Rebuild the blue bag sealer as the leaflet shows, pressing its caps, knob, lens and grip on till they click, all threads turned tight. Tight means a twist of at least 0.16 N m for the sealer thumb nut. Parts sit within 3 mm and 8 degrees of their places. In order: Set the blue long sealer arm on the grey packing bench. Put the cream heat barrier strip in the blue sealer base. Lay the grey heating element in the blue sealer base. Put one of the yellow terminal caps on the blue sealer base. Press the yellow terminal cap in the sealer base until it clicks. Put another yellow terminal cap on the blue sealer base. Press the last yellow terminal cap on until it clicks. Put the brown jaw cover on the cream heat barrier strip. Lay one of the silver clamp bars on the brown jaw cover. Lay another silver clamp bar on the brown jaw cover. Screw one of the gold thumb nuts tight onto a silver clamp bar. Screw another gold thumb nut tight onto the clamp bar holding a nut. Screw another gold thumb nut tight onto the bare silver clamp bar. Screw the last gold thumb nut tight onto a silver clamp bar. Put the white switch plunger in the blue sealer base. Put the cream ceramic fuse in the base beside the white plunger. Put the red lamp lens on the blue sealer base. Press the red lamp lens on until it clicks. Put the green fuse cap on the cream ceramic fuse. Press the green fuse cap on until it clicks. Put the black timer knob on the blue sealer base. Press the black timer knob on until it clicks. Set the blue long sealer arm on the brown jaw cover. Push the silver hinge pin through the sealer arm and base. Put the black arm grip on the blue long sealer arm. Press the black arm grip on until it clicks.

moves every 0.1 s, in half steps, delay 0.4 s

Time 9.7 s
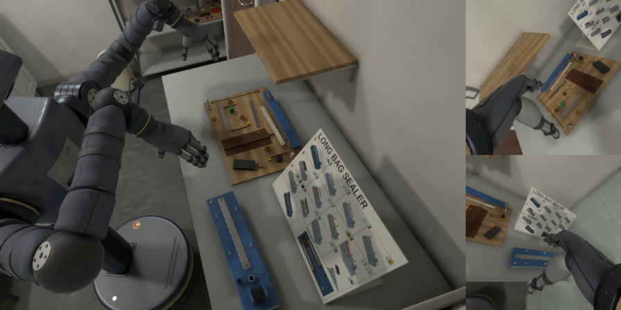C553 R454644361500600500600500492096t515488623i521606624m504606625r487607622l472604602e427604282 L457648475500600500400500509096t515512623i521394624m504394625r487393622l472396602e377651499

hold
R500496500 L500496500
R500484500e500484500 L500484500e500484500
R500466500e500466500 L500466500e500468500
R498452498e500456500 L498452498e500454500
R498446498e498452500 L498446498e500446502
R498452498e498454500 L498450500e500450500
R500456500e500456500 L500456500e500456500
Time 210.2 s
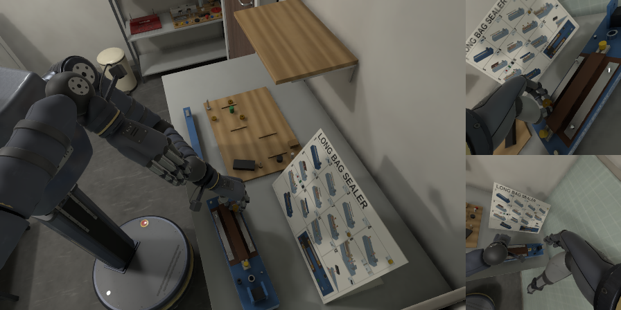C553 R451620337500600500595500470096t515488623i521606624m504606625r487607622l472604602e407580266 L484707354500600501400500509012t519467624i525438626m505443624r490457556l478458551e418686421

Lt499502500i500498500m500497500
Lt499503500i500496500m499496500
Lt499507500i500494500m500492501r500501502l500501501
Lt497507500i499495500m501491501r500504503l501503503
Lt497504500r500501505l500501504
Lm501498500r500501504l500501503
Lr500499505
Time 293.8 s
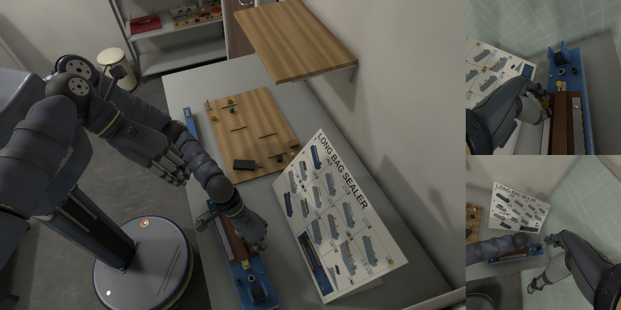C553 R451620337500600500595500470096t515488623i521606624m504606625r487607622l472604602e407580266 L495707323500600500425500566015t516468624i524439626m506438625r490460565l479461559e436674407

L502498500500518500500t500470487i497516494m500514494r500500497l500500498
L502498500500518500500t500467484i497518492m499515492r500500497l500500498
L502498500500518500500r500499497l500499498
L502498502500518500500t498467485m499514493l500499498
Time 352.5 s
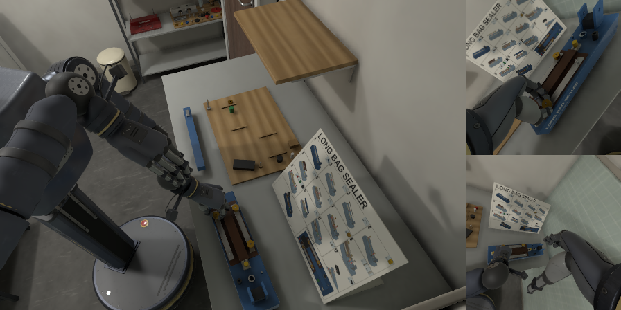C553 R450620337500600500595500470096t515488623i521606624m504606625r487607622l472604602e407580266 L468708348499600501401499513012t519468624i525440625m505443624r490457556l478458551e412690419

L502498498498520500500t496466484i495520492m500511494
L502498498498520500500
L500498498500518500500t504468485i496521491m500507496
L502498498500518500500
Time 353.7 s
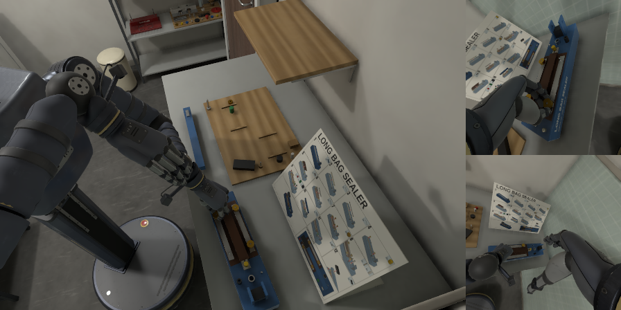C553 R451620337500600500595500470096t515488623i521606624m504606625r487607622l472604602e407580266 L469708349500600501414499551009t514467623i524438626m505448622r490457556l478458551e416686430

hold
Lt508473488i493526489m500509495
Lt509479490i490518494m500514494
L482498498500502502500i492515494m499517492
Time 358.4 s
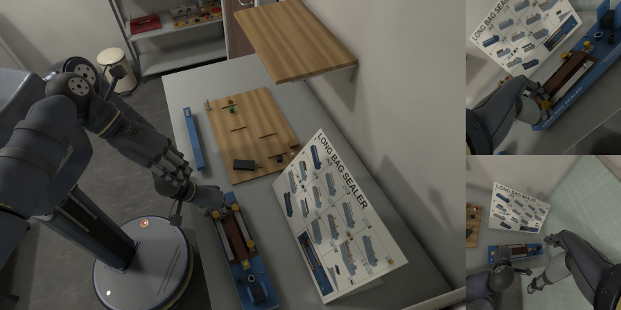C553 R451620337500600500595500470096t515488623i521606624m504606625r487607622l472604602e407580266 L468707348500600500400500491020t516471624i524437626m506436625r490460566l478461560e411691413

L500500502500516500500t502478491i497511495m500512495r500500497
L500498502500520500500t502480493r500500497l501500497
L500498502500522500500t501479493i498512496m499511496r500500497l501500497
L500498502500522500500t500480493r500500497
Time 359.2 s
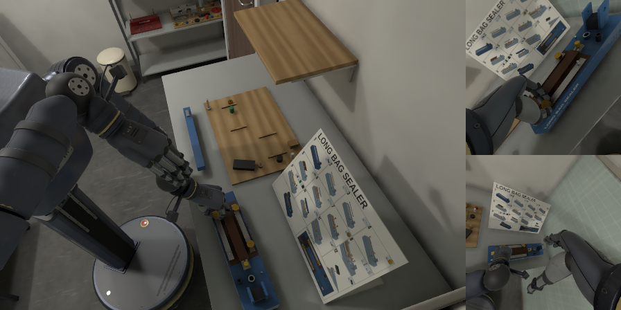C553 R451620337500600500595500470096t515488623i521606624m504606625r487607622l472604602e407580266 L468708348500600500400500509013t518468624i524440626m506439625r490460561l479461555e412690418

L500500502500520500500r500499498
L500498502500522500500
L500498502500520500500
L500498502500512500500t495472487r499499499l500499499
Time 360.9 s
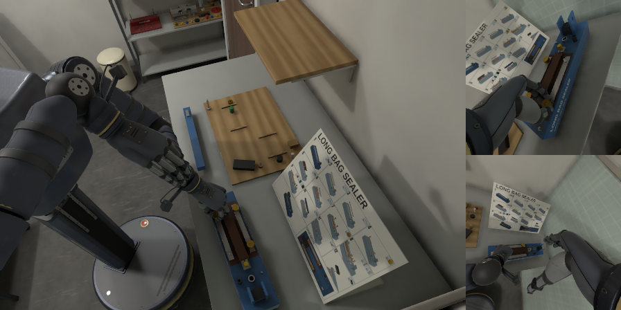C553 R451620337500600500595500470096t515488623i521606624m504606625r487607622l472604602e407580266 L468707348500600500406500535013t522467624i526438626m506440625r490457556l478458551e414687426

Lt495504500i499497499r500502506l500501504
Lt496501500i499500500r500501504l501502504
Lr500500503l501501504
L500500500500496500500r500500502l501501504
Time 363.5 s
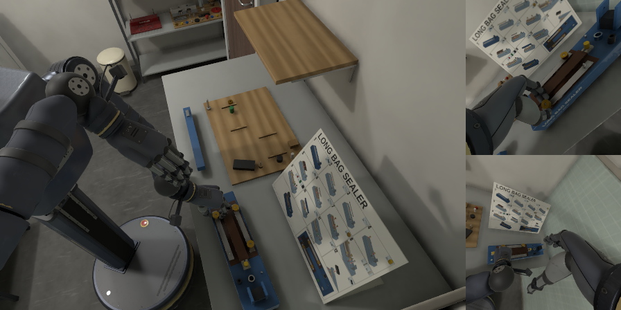C553 R451620337500600500595500470096t515488623i521606624m504606625r487607622l472604602e407580266 L468707348500600500400500491019t515470624i523437625m506436625r490460566l479461559e410691413

L500500502500518500500t502480493i498510497m499510496l501500497
L500500502500518500500t502477491i498511496m500511495r500500497l501500497
L500500502500518500500t501478492r500500497e511494523
L500500502500518500500t500477491i498512496r500500497l500500498
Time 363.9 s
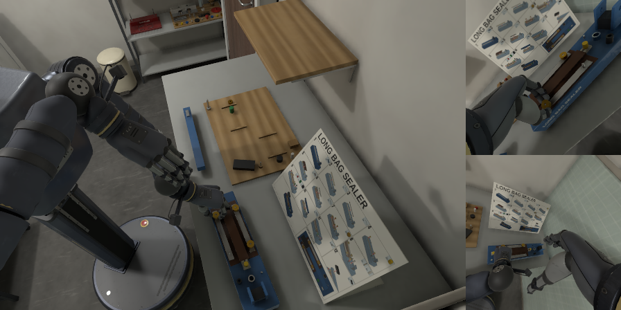C553 R451620337500600500595500470096t515488623i521606624m504606625r487607622l472604602e407580266 L468707348500600500400500496014t515468624i523439625m506438625r490460565l479461558e411691414

L500500502500518500500r500500497l500500498
L500500502500518500500t499473489i498514495m499512495r500500497l500499498
L502500502500518500500t499470487i498516494m499514494l500499498
L502500502500518500500t499469485i498517493m500514493r499499498l500499498
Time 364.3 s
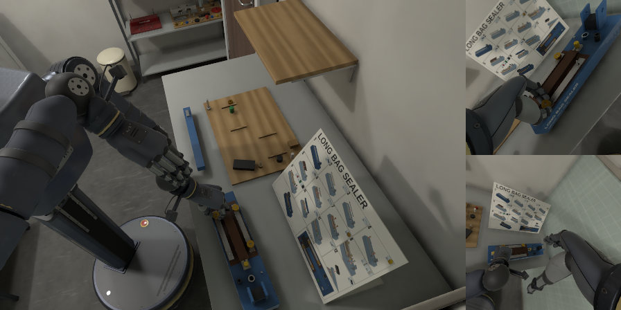C553 R451620337500600500595500470096t515488623i521606624m504606625r487607622l472604602e407580266 L468707348500600500400500510013t517467624i523439625m506439624r491460561l479461555e412690419

L502500502500518500500t498469485
L502500502500518500500l500499499
L502498502500518500500t495470485r500499499
L502498502500520500500
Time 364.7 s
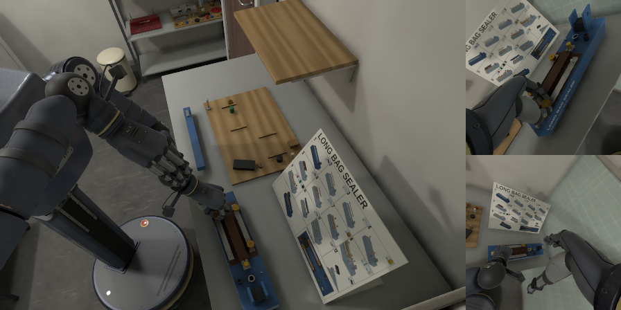C553 R450620337500600500595500470096t515488623i521606624m504606625r487607622l472604602e407580266 L468708348500600500403500522012t519466624i524439625m505440624r490460558l479460552e413689423

L502500500500520500500
L502500500500518500500t493470486m499513494r500498499l500499499
L502498502500518500500
L502498502500520500500t491470485m499512494
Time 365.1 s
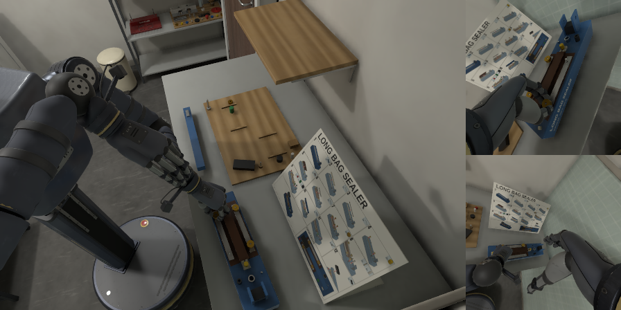C553 R451620337500600500595500470096t515488623i521606624m504606625r487607622l472604602e407580266 L468708348500600500406500535012t521466623i525439625m506440624r490459557l478459551e414687427

L502500500500520500500
L502498502500520500500t490470485
L502498502500520500500
L503498503500518500500t489471486
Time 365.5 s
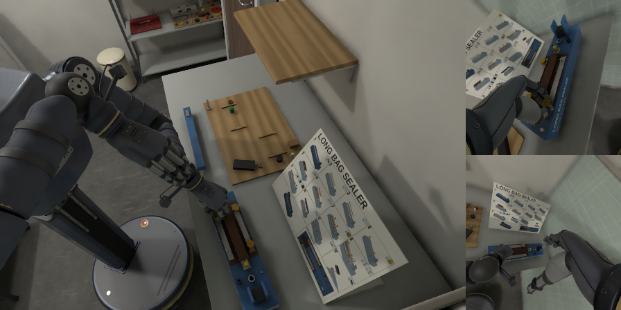C553 R451620337500600500595500470096t515488623i521606624m504606625r487607622l472604602e407580266 L468708348500600500412500547012t522466623i525438625m506441624r490457556l478458550e416686430

hold
Lt487472487m501513494
hold
Lt486472486
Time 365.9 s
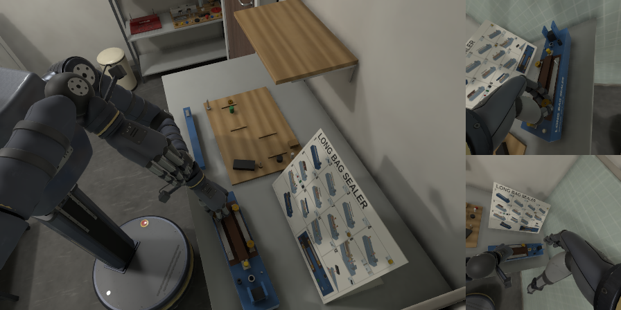C553 R450620337500600500595500470096t515488623i521606624m504606625r487607622l472604602e407580266 L468708348501600500419500558010t522465623i525439625m504441624r490457556l478458550e417684433

hold
hold
Lt494485495i498508497m501507497
L503496503t501500500i500501500m500501500
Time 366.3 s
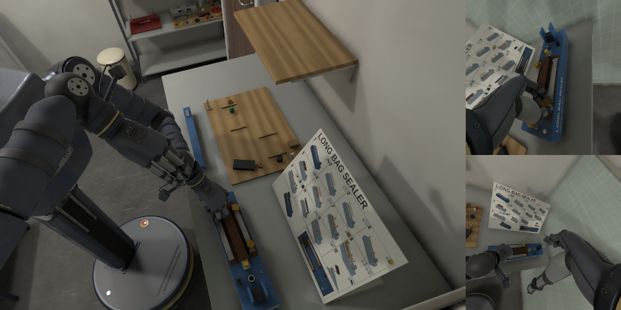C553 R450620337500600500595500470096t515488623i521606624m504606625r487607622l472604602e407580266 L468707348501600500419500559011t522465623i525439625m505440624r490457556l478458550e417684433

Lt500501500i500499500m500498500
L502494500500502500500t499502500i500498500m500497500
L502488500t498503500i500497500m500496500
L502480502t496506500i499494500m500494500r500501502l500501501
L500474500t494507500m501494500r500503503l501502505
L500470500t494505501i498497500m501495501r500502506l500502504
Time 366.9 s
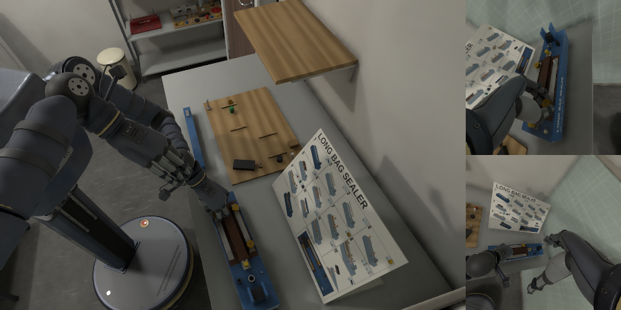C553 R451620337500600500595500470096t515488623i521606624m504606625r487607622l472604602e407580266 L468707348500600500420500560015t524468623i526437625m505439625r490457556l478458550e418684433

L498478500r500501504l501502505
L498492500t498501500l500501504
Lt499500500r500500502l501500504
Lt499500500r500500502l500500502
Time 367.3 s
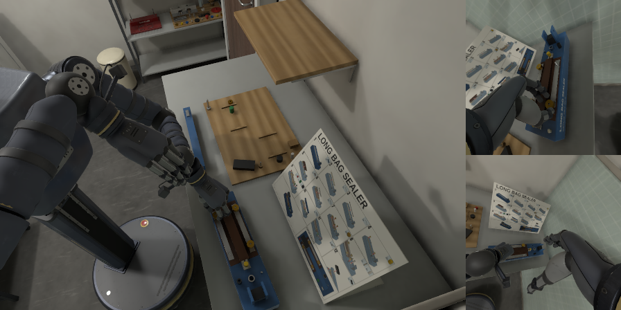C553 R451620337500600500595500470096t515488623i521606624m504606625r487607622l472604602e407580266 L468703348501600500420501560028t519474624i525431625m505433625r490459558l478460553e420683433

Li500499500r500500502
Lt499504501i499494501m500504498r500500502
Lt499515502i497483502m499517486r500500502
Lt499527501i496472501m499524469r500500502
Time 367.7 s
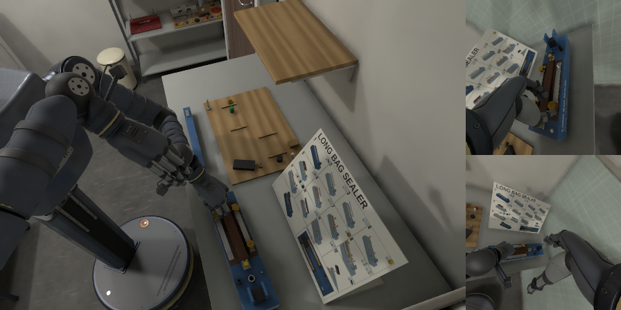C553 R451620337500600500595500470096t515488623i521606624m504606625r487607622l472604602e407580266 L468701348501600500420500560030t516476624i524431625m506431625r490460563l479461558e420683432

L500500500t500530498i495472498m500520460l501500501
Lt501521497i494482496m501506469
Lm501501485
Lt500504499m501501494
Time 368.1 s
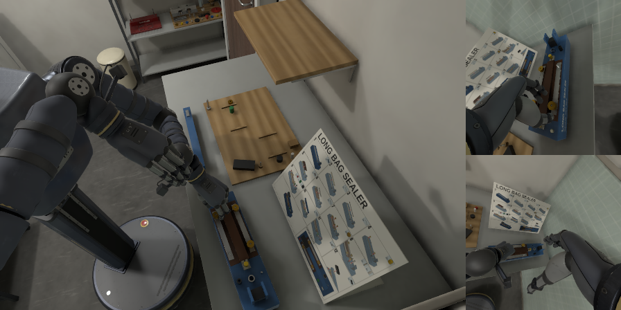C553 R451620337500600500595500470096t515488623i521606624m504606625r487607622l472604602e407580266 L468701348501600500420500560040t515486626i522418627m505444616r490460565l478461559e420683432

Lm500501495
L500498502t500492501i500504501m500500496
L502488511500498500500t500489501i500511501
L503480525500494500500t500487501i500512501
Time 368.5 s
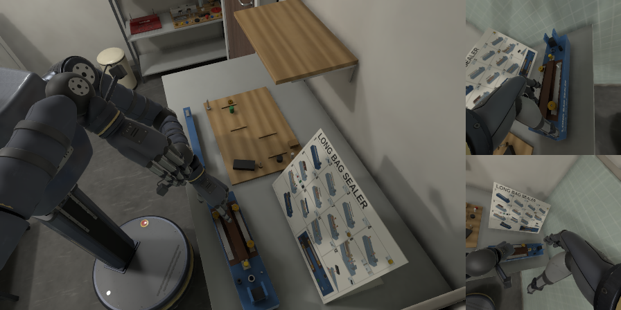C553 R451620337500600500595500470096t515488623i521606624m504606625r487607622l472604602e407580266 L468701348501600500420500560071t515512623i515394624m506457578r490460566l479461560e420683432

L506484548500490500500t500488500i500513500
L507494571500486500500t500488500i500513500
L509502590500482502500t500487500i500513500
L513508603500480502500t500487500i500513500
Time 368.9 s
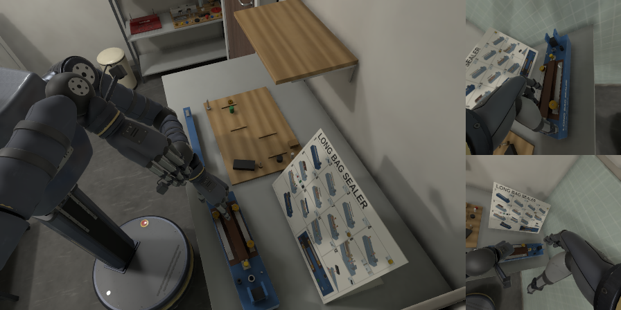C553 R451620337500600500595500470096t515488623i521606624m504606625r487607622l472604602e407580266 L469699351501600500419500558055t515501624i515405625m506457574r490460566l479461560e420682434

L513514609502478502500t500489500i500511500e464472584
L511516609502478502500t500492500i500505500
L511516609502478500500t500499500i500503500
L510516606502480500500i499500500
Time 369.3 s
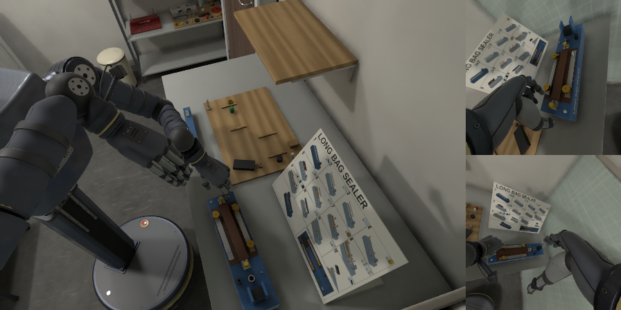C553 R451620337500600500595500470096t515488623i521606624m504606625r487607622l472604602e407580266 L471699369500600500412500548031t515485625i515422625m506457574r490460566l479461560e415680447

L510516606502480500500t500493498i500510498m500500499r500500499l500500499
L509516608500478502500t500498500i500502500m500499500r499500500l499500500
L509514610500478502500t500490498i501509498m500500499r500500499l500500499
L509514608502478500500t500502501i500497501m500500501r500500501l500500501
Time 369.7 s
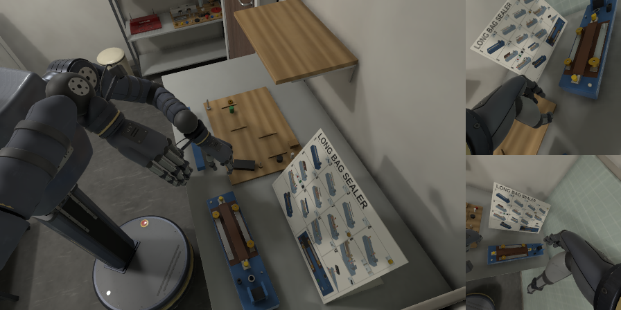C553 R451620337500600500595500470096t515488623i521606624m504606625r487607622l472604602e407580266 L473702389499600500406499535022t515479625i516427625m506457574r490460566l479461560e408674461

L509514608502478500500
L509512608502478500500i499495501
L507512610502480500500
L505512610500480500500
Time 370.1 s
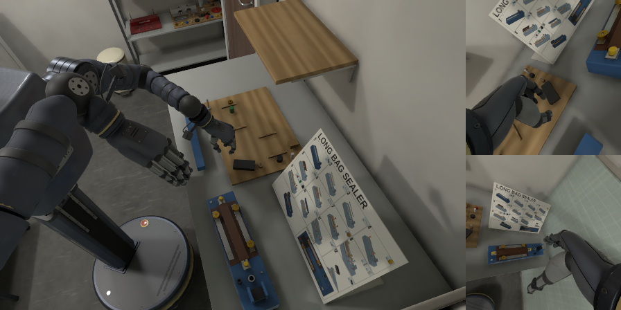C553 R451620337500600500595500470096t515488623i521606624m504606625r487607622l472604602e407580266 L475705416498600500402498518013t515473623i516434624m506457573r490460566l478461559e395662477

L505512610500478500500
L505512610500478500500
L505510610502480500500
L503510609502480500500
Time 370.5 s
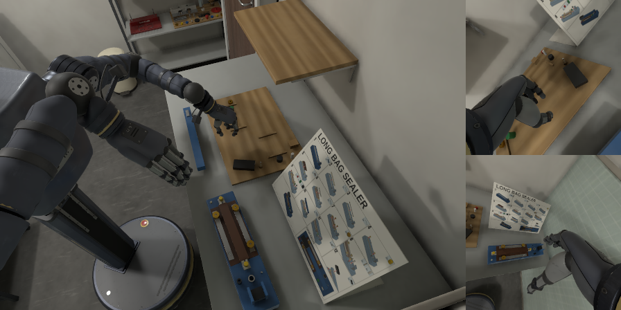C553 R451620337500600500595500470096t515488623i521606624m504606625r487607622l472604602e407580266 L477708436498600500400497505020t515477625i515429625m506457574r490460566l478461560e388656483

L501510609502480500500
L501510609500480500500
L500510606500480498500
L499512602502480498500
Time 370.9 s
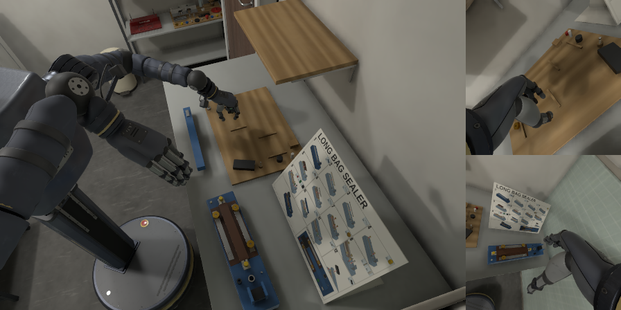C553 R451620337500600500595500470096t515488623i521606624m504606625r487607622l472604602e407580266 L478710463497600499401497487020t515477625i515429625m506457574r490460566l478461560e379653485

L497514589502484498500
L497516571502488498500e498496502
L496518546503492497500e498500500
L498518526503494497500
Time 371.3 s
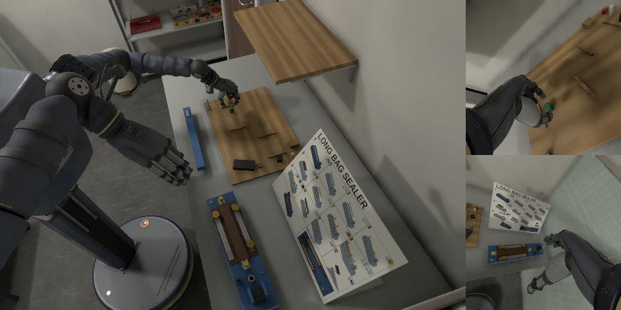C553 R451620337500600500595500470096t515488623i521606624m504606625r487607622l472604602e407580266 L478713485498600499404498473020t515477625i515429625m506457574r490460566l478461560e376653485

L497514512
L499504504500500500500
hold
hold
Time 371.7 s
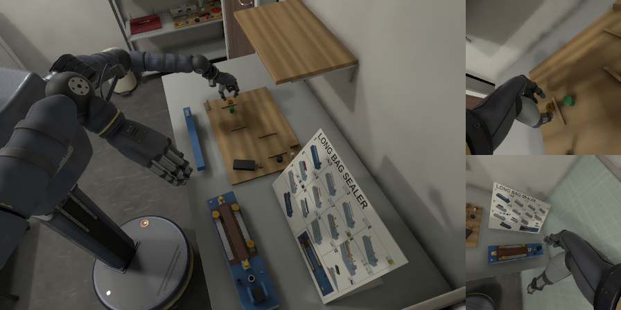C553 R451620337500600500595500470096t515488623i521606624m504606625r487607622l472604602e407580266 L478716497500600500406500466020t515477625i515429625m506457574r490460566l478461560e376653485

hold
L500508498
L500514498
L500522500
L500528500
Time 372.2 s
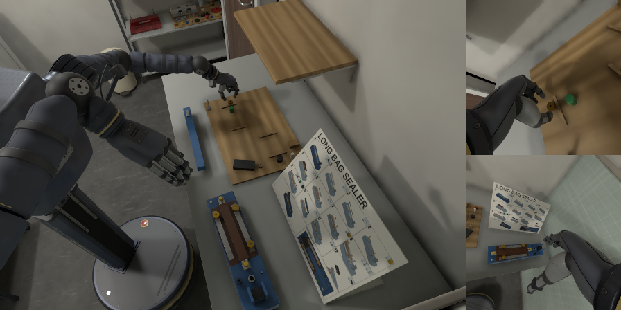C553 R451620337500600500595500470096t515488623i521606624m504606625r487607622l472604602e407580266 L478717497500600500406500466020t515477625i515429625m506457574r490460566l478461560e376653485

L500524500
L500514500
L500506500
hold
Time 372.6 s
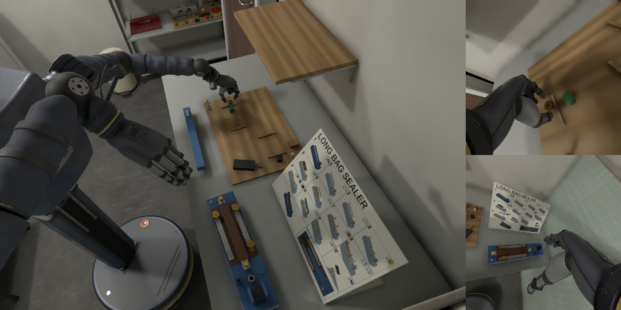C553 R451620337500600500595500470096t515488623i521606624m504606625r487607622l472604602e407580266 L478722497500600500406500466020t515477625i515429625m506457574r490460566l478461560e377655484

hold
Lt500494500i500504500
Lt500493500
L500500500500498500500t500493500i500504500
